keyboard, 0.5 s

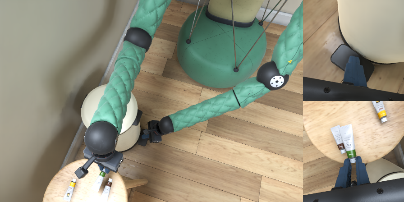R -158 805 105, -11 96 -25, -91 0 41, 11. L -44 1255 331, -58 81 -7, -11 0 99, 0. Camera 1314, 0 92 40, 100 0 0

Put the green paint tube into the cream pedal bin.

R> d35 f6 w17 k2 e8 j1 x11 L> f11
